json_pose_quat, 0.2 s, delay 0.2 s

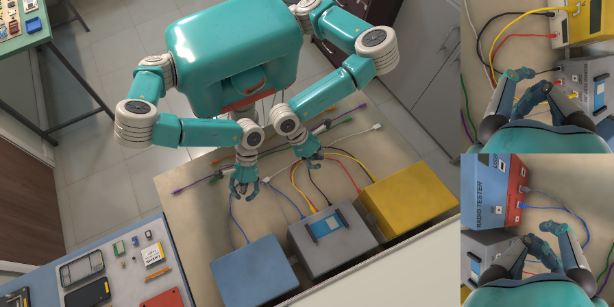R 478 -166 150, 47 -34 -82, -66 48 -58, 0, tips 0 24 80, 14 0 123, 0 -5 97, -14 0 123. L 466 97 147, 41 40 -82, 59 57 57, 0, tips 0 -24 80, 13 0 123, 0 5 97, -14 0 123. Base. Camera 774 -205 1021, -46 6 -89, 36 92 -13
{"right": {"position": [0.478, -0.166, 0.150], "rotation": [0.137, -0.433, 0.849, -0.269], "gripper": 0.000, "thumb": [0.000, 0.024, 0.080], "index": [0.014, 0.000, 0.123], "middle": [0.000, -0.005, 0.097], "ring": [-0.014, 0.000, 0.123]}, "left": {"position": [0.466, 0.097, 0.147], "rotation": [0.117, 0.371, 0.879, 0.275], "gripper": 0.000, "thumb": [0.000, -0.024, 0.080], "index": [0.013, 0.000, 0.123], "middle": [0.000, 0.005, 0.097], "ring": [-0.014, 0.000, 0.123]}, "base": [0.000, 0.000, 0.000]}

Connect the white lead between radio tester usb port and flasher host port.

{"right": {"position": [0.456, -0.122, 0.143], "rotation": [0.101, -0.321, 0.898, -0.285], "thumb": [0.000, 0.024, 0.085], "middle": [0.000, -0.012, 0.085]}, "left": {"position": [0.442, 0.173, 0.140], "rotation": [0.078, 0.243, 0.922, 0.293], "thumb": [0.000, -0.024, 0.085], "index": [0.013, 0.000, 0.122], "middle": [0.000, 0.012, 0.085]}}
